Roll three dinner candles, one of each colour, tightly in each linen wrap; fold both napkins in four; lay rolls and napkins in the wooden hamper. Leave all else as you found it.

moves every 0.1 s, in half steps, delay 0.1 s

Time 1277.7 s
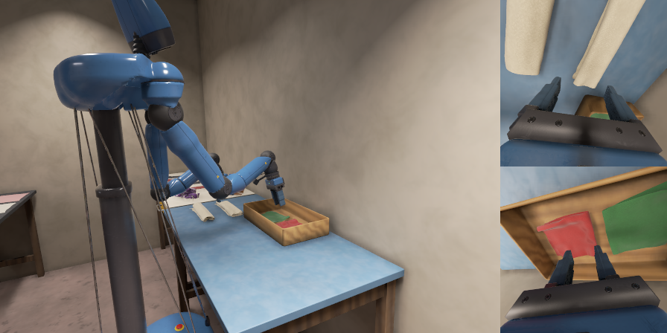C510 R531606572522597493460516590040e465569521 L459611627524597510576475559082e385586578

R501488485507500503500
R500492490
R501496496500500502500
hold
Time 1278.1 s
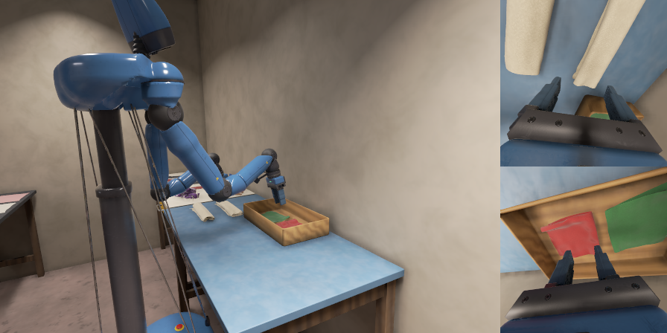C510 R531603569521598497460512591040e465570517 L459611627524597510576475559082e385586578

hold
hold
R500500492 L496500501
R500498484502500500504 L493500504500502502500
R503498469504498499500 L485502508500504502500
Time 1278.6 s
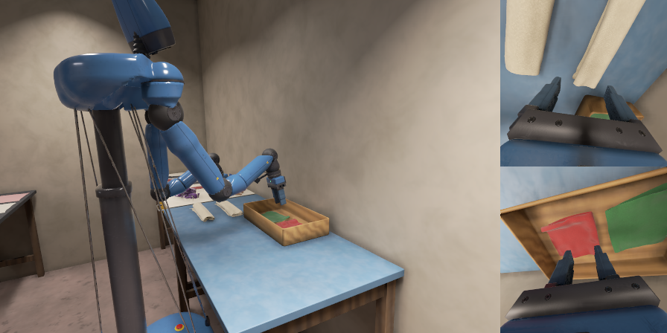C510 R531604569520598497460511591040e465570517 L459611627524597510576475559082e385586578

R504500456504498499508 L478504511499506504500
R505502443504500501500 L472506513499508504500
R508500437506500501504 L471506515499508504500
R507498433506498501500 L469506516499508506500
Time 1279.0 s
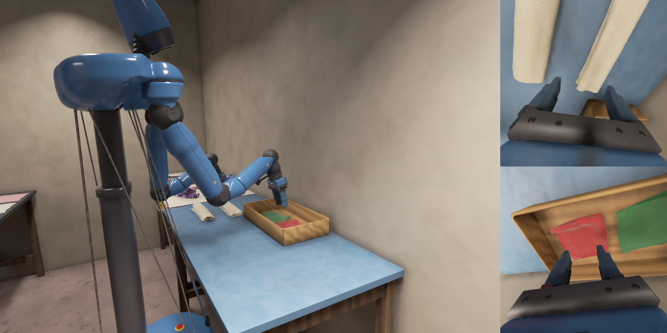C510 R532604560520598500459509591048e463574511 L455612629522597508580477556082e385585578

R505500433504498501504 L469506516499508506500
R507500435504500501500 L469508516501508506500
R507500435506500501504 L469508517501508506500
R505500433 L469508516499508506500
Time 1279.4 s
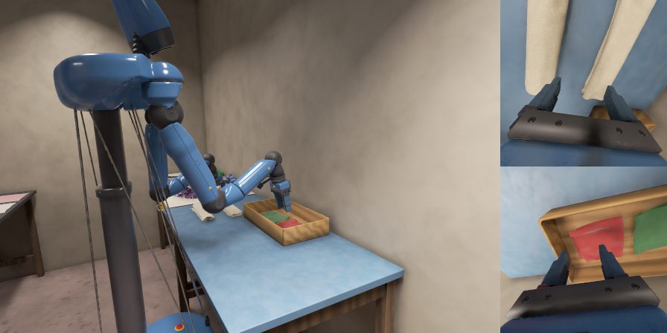C510 R534604545520598505458504591056e461578502 L448614633518598507584481551082e384585576

R503502432504500499500 L468508514497508507500
R499502433 L469508509498506509500
R497504433502500500505 L469510507498504509500
R495504433500500498500 L470510505498504509500
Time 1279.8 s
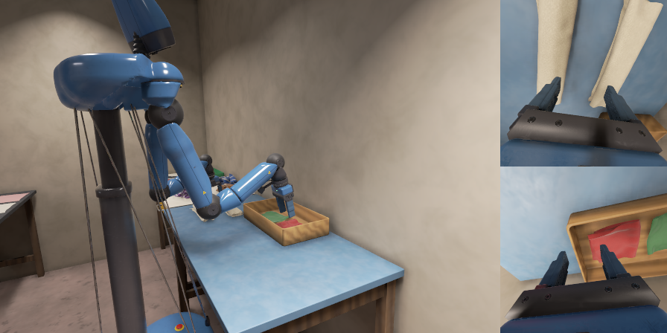C510 R534604530520598508458501591060e457580494 L441616636514599505588486546082e385585576

R493504434500500498500 L470510505498504509500
R493506434500500498500 L470510505498504509500
R492506432500500498504 L470512505498502509500
R490506432 L472512502498502509500
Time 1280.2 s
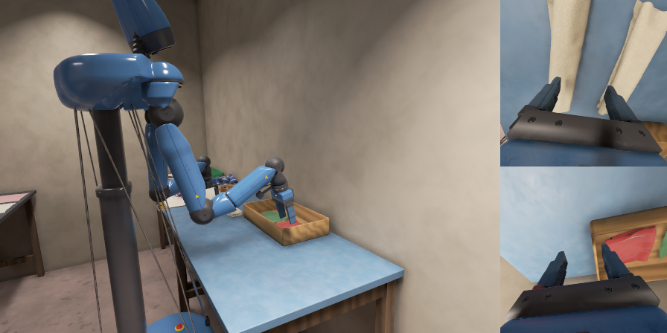C510 R533605515521597509458501591065e452583488 L434618637507600502590492544082e385585575

R487508435500500498504 L473512500497504507500
R483510436 L477512499497502505500
R481510437500500500503 L479512499499500504500
R479512437 L481514498
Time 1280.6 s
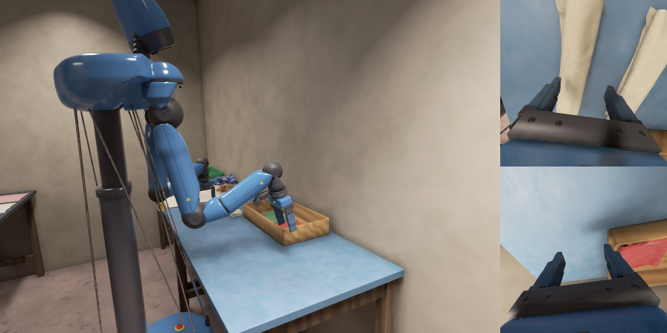C510 R530606503522597509457501590073e446584484 L429621637503600501591497542082e384585574

R476516440500500500504 L483514498500500502500
R477514446 L485514497
R481512455 L487512497
R486508468 L491508498499500502500
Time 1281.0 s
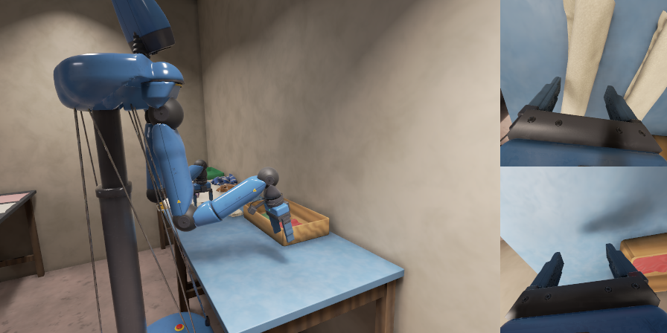C510 R525610488523597510457501590080e439585481 L425624637501600500591499542082e383585571

R491504479 L494504499
R496502491
hold
hold
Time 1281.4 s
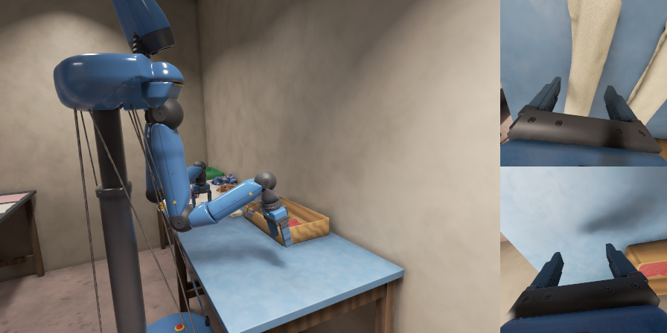C510 R523611483523597510457501590080e436585481 L423625637500600500591500542082e383585570

hold
L500504498
L500508500
L500514500
L500518500
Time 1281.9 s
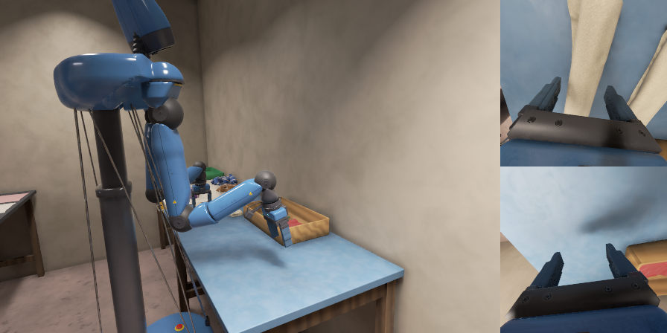C510 R523611483522597509457501590080e436585481 L423626636500600500591500542082e382585570

L500524498
L500526500502502500497
L500524500
L500522498
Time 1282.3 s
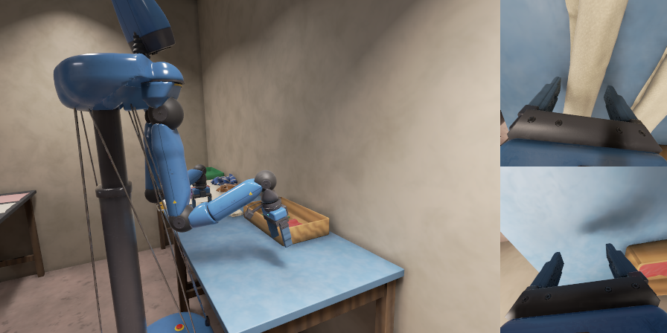C510 R523611483522597509457501590080e436585481 L423631636500600500591500541082e382585569

L500516500
L500510500
hold
hold
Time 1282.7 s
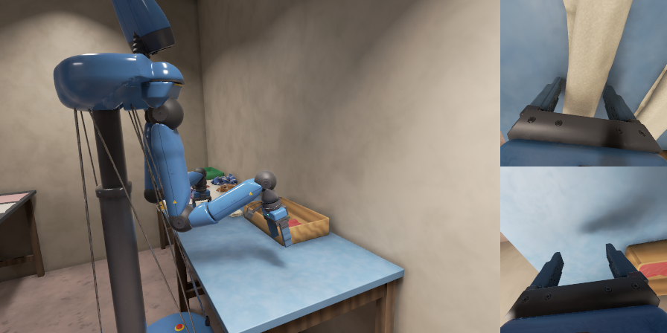C510 R523611483522597509457501590080e436585481 L423635636500600500591500541079e381584569

hold
hold
hold
L500500500500500500497
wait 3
L500498500500500500497
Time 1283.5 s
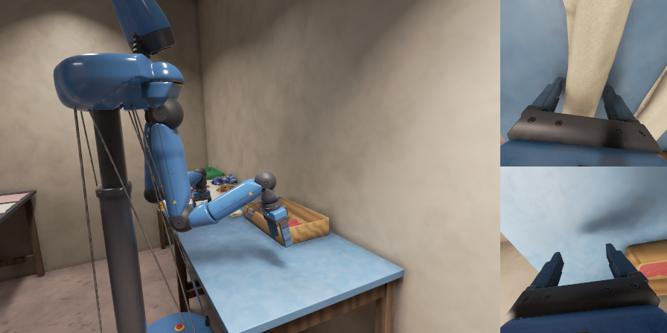C510 R523611483522597509457501590080e436585481 L423635636500600500591500541076e381584569

hold
L500500500500500500497
L500500500
L500500500500500500497
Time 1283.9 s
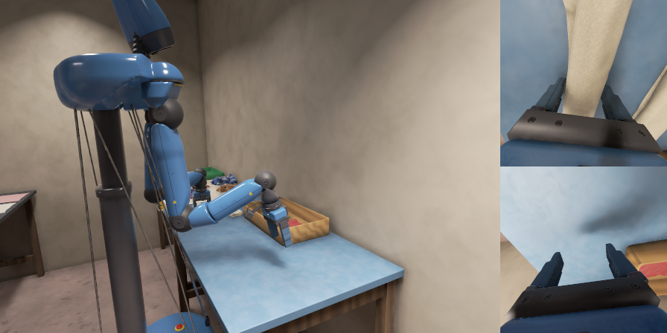C510 R523611483522597509457501590080e436585481 L423635636500600500591500541070e381584569

hold
L500500500500500500497
hold
L500498500500500500497
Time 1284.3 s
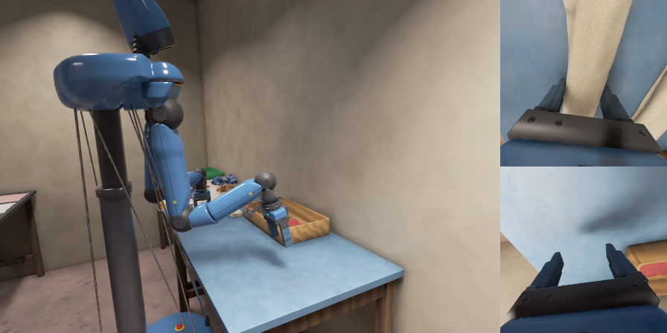C510 R523611483522597509457501590080e436585481 L423635636500600500591500541064e381584569

hold
L500500500500500500497
hold
L500500500500500500497
